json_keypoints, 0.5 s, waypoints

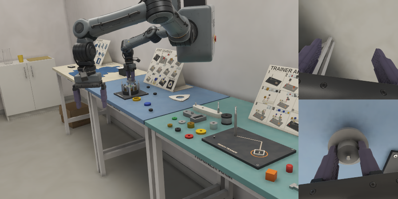R 584 -575 63, 0 0 -100, -89 46 0, 38. L 348 601 248, 0 0 -100, 99 13 0, 94. Base. Camera -178 1623 601, 26 -92 -30, -97 -25 -7
{"right": {"points": [584.5, -575.1, 182.6, 610.1, -588.5, 62.5, 558.4, -561.9, 62.6]}, "left": {"points": [348.6, 600.3, 368.2, 405.0, 608.3, 248.1, 292.0, 592.9, 248.2]}, "base": [0.0, 0.0, 0.000]}

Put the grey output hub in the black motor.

{"right": {"points": [563.1, -501.6, 243.4, 584.2, -512.5, 123.3, 541.4, -490.5, 123.5]}, "left": {"points": [348.0, 600.1, 367.9, 405.7, 607.5, 248.5, 292.8, 591.9, 247.4]}}
